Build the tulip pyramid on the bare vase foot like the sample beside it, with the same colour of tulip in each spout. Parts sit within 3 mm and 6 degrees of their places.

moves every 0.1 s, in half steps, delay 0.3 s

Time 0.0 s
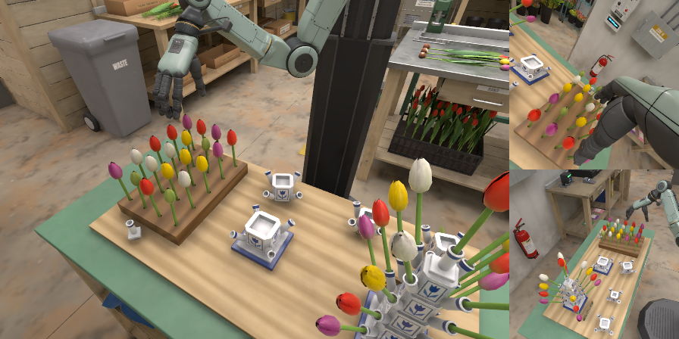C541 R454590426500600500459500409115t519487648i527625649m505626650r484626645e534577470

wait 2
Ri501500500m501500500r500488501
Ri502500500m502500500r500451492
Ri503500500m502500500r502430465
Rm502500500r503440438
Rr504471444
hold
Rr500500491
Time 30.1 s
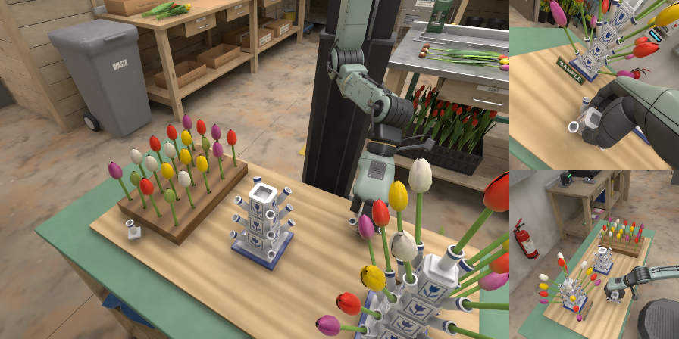C541 R570639363500600500459500409039t519524648i531581650m508582650r487550568e573585478

R480466511500504500500
R464454516500504500500
R450442518500504500500
R442430514500506500500
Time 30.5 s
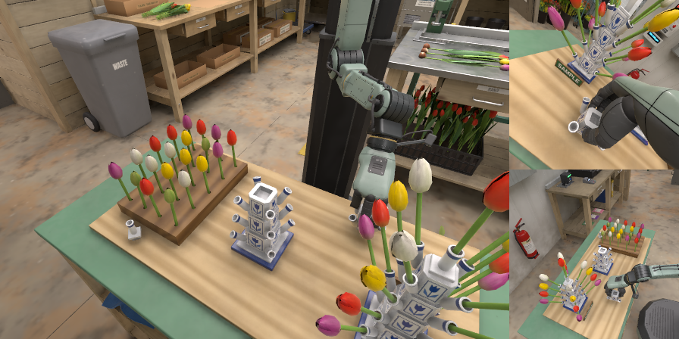C541 R570635363500600500458500409039t519524648i531581650m508582650r487551567e573585478

R438422510500506500500
R436420501500506503500
R436420491500506503500
R435422484500504503500
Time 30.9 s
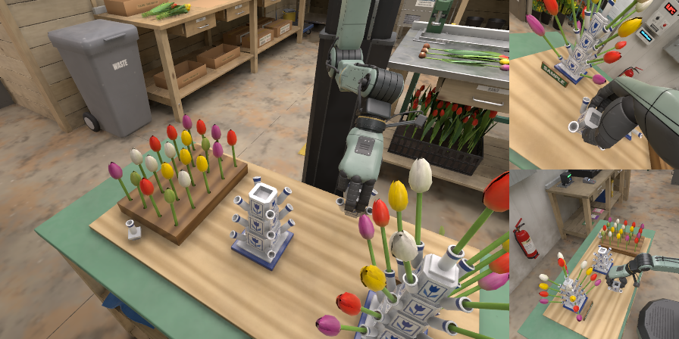C541 R559623367500600499455500411039t519524648i531581650m508582650r487551567e573585480

R431424476500504503500
R429430473501504502500
R423438470501504502500
R419446468
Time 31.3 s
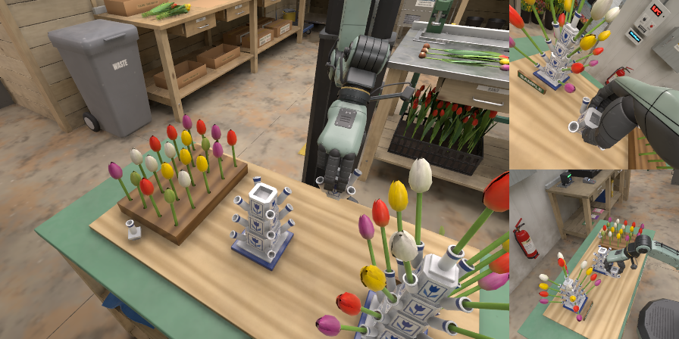C541 R545606365499600499452498412039t519524648i531581650m508582650r487551567e572584472

R413458470501502502500
R406472474
R409486481500502500500
R420500491
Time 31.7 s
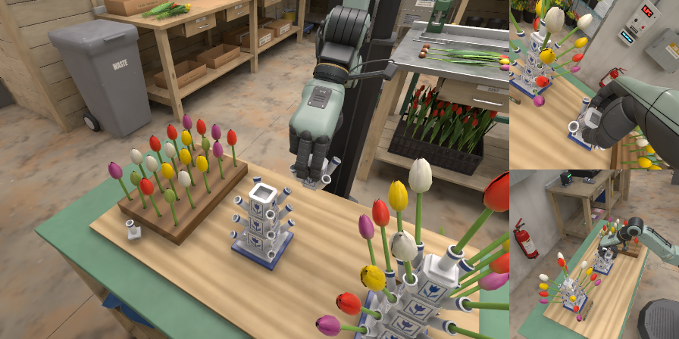C541 R529592359499600499450499414039t519524648i531581650m508582650r487551567e565582456

R441508497500502500500t503519497i499489497m499491497
R464508501500502500500
R483506501500502500500
hold
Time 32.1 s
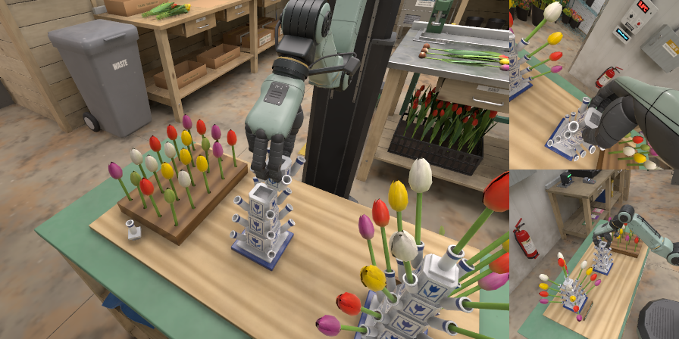C541 R509589354499600500449500414039t519524648i531581650m508582650r487551567e556578446

R500500500
hold
hold
hold
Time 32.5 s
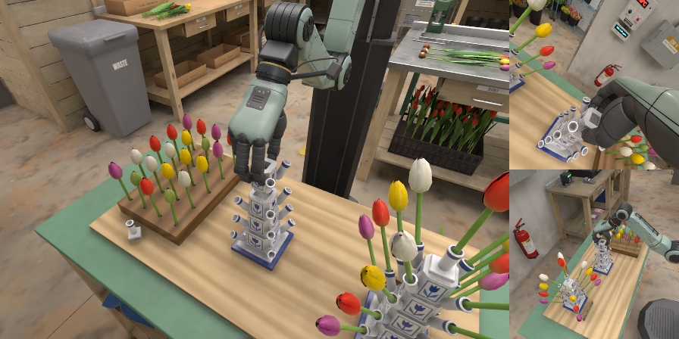C541 R504590354500600500448500415039t520523649i531581650m508581650r487551567e553577445

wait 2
R499504498499500498500
R497510497500500497500
R497512497500500497500
R499512498
R500514500
R500514500
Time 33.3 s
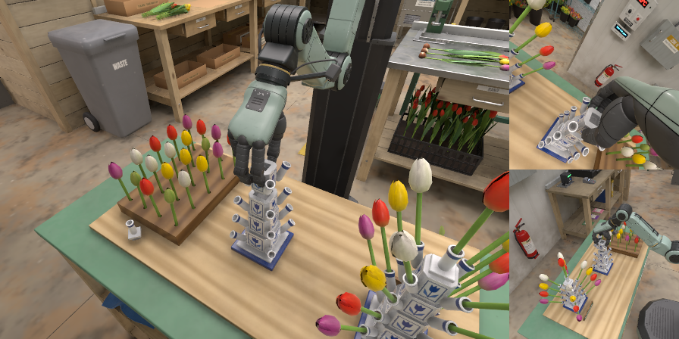C541 R504591354501600500448501415039t520523649i531581650m508581650r487551567e553577446

R500512500
R500510500
hold
R501502502
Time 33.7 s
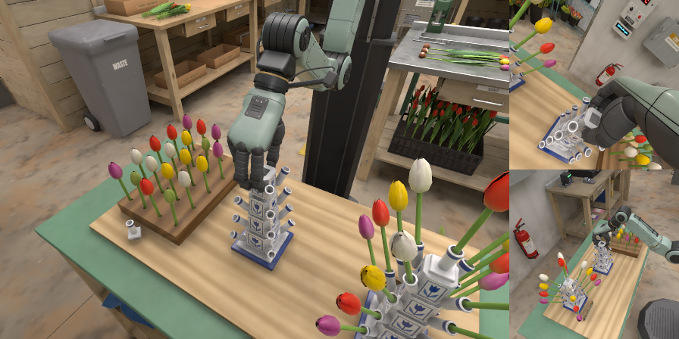C541 R503595354502600500448501415039t520523649i531581650m508581650r487551567e554578447

hold
R500502500
Rt501515497i499492498m500494498
Rt500505499i500497499m500498499
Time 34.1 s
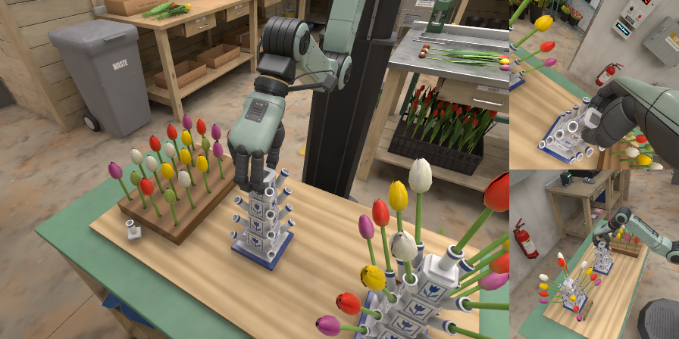C541 R503596354501600500448501415039t520523649i531581650m508581650r487551567e554578447

Rt500499500i500501500m500501500
hold
Ri500501500m500501500
Rt501500500i500501500m500501500
Rt500498500i500503500m500503500
Rt500494500i500510500m500509500r500499504
Rt500493500i500512500m500510500r500499506
Rt500497500i500508500r500499507
Rt500501500r500499507
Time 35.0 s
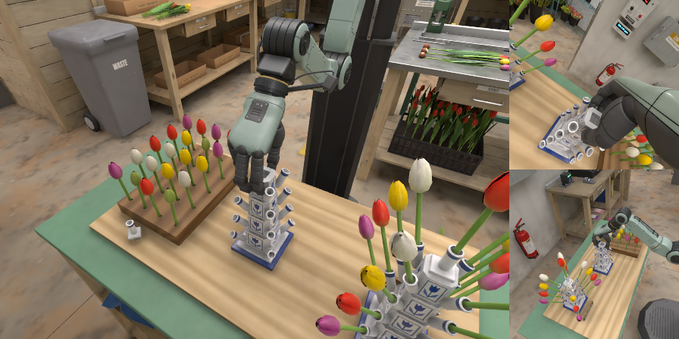C541 R503596354502600500448501415044t520520649i531583650m508584650r487551567e554578447

Rt500503500r500499506
R500498500i499500500r500499505
R500488500
R500478500t499502500i500498500m500498500r500499501
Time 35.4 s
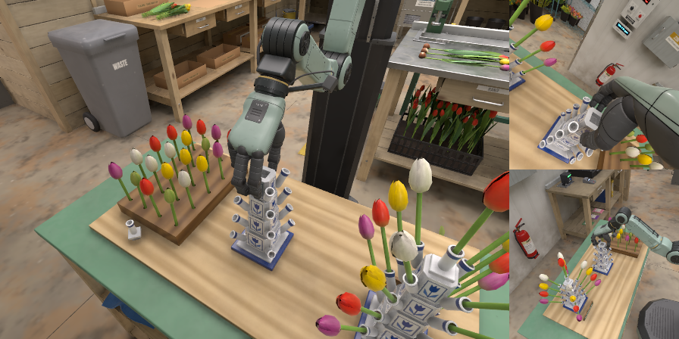C541 R503596354502600500448501415059t520516649i531594650m508593650r487550575e554578447

R500468500t499505500i500495500m500495500
R498464504498500501500i500495500
R492472519495502504500t500505500i500495500m500495500
R486482540491506505500t501500500i500499500m500500501
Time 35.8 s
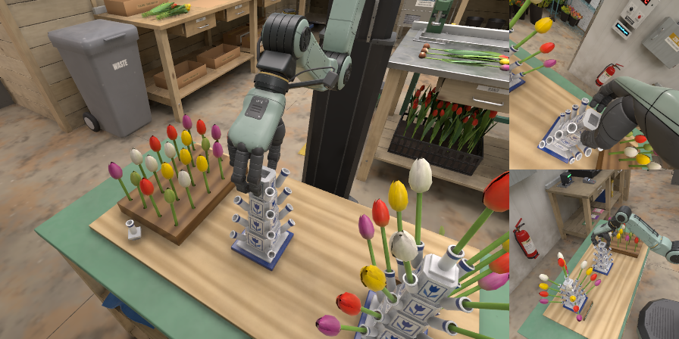C541 R503594354501600500448501415056t520518649i531593650m508593650r487549580e554578446

R477486566486508509500t500505499i500498499m500498499
R466484585483508511500t500501500i500499500m500499500
R462488596482508512500t500502500
R460494600483508514500t500507499i500496500m500496499r500500498
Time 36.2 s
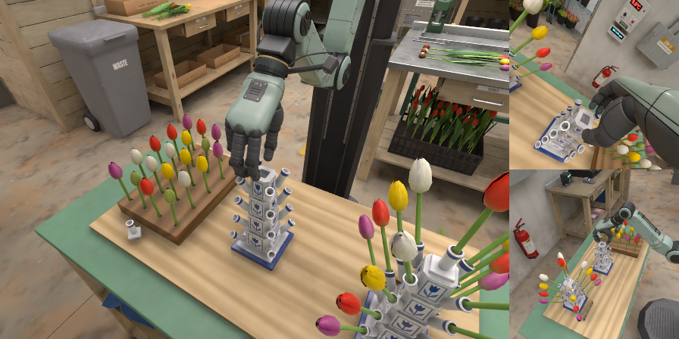C541 R502588358499600496446496416046t519523649i531588650m508588650r487548579e554579449

R460504600485508513500t500502500i500499500m500499500r500500501
R460512600486506511500t500499500m500501500r500500501
R462522599489506512500m500502501
R464530595490506510500i500501500
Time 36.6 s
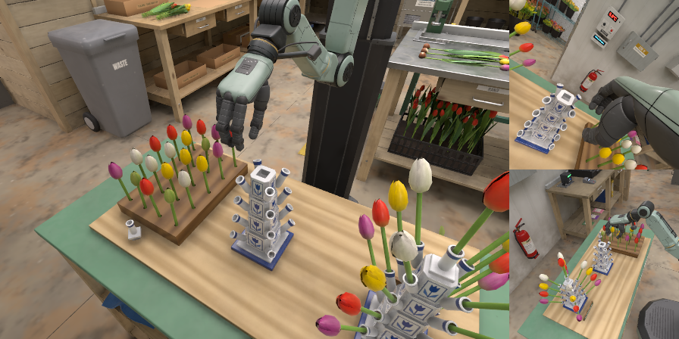C541 R493585378489598483442480421041t520526649i531586650m508586650r487548579e562583466

R465538593491506508500
R465542593491508508500
R467544592492508509500
R468544591494508508500
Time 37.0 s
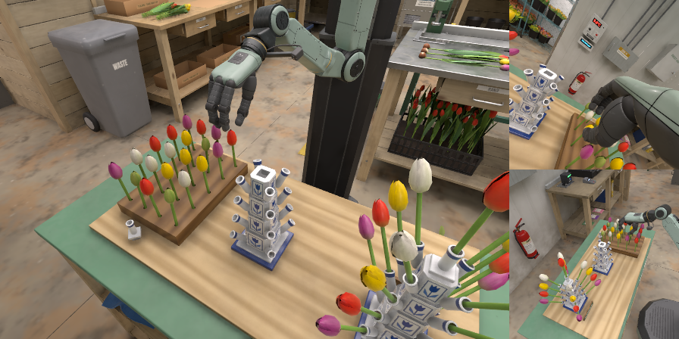C541 R484589399480594474441467426042t519526648i531586650m508587650r487548580e575585479

R472540580494508505500
R477536566494508505500
R484526544495506504500
R493516524497504503500
